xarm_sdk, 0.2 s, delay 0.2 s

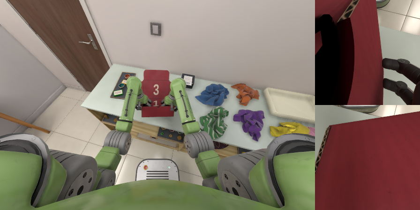R 503 -73 91, 1 16 -99, 5 99 16, 27, tips 18 -36 133, 18 7 125, -18 7 124, -18 -31 132. L 510 94 92, -1 -15 -99, 5 99 -15, 17, tips 18 28 133, 18 -5 122, -18 -5 122, -18 32 132. Base. Head 0 57. Camera 103 0 766, 54 0 -84, 0 -100 0
right.set_servo_cartesian([503.2, -73.5, 90.9, 170.9, -0.1, 177.2])
right.set_gripper_position(183)
right.move_thumb(18.5, -36.1, 132.8)
right.move_index(18.4, 7.1, 124.7)
right.move_middle(-18.4, 6.5, 124.5)
right.move_ring(-18.4, -31.4, 131.7)
left.set_servo_cartesian([509.9, 93.7, 91.7, -171.5, -0.2, 177.3])
left.set_gripper_position(115)
left.move_thumb(18.4, 28.2, 132.9)
left.move_index(18.4, -4.8, 122.3)
left.move_middle(-18.4, -4.8, 122.4)
left.move_ring(-18.4, 31.7, 132.3)
base.move(0.0, 0.0, 0.0)
head.move(0.1, 57.3)

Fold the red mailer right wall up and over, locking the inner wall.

right.set_servo_cartesian([504.8, -60.4, 91.1, 170.2, 0.0, 177.3])
right.set_gripper_position(14)
right.move_thumb(18.0, -14.9, 126.1)
right.move_index(18.4, -0.6, 121.4)
right.move_middle(-18.4, -0.4, 121.7)
right.move_ring(-18.4, -0.2, 116.9)
left.set_servo_cartesian([510.7, 78.9, 92.6, -170.2, 0.1, 177.1])
left.set_gripper_position(0)
left.move_thumb(18.7, 9.6, 124.7)
left.move_index(18.4, -7.0, 125.1)
left.move_middle(-18.4, -6.5, 125.8)
left.move_ring(-18.4, 6.9, 122.0)
head.move(0.0, 57.4)
